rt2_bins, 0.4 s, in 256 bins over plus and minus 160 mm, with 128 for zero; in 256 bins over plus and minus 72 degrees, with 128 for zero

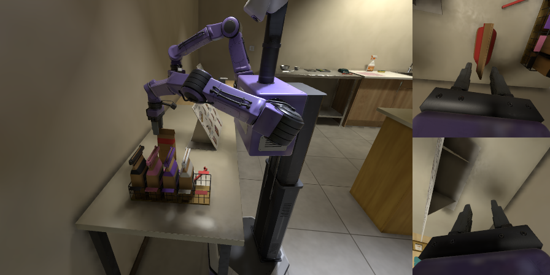R 439 -421 1135, 0 0 -100, 89 46 0, 44. L 522 -132 1006, 0 0 -100, 23 97 0, 43. Base. Camera 330 764 1440, -5 -88 -47, -100 5 2

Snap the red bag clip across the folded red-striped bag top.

0 128 128 128 128 128 128 135 128 128 137 128 128 128 135 128 128 128
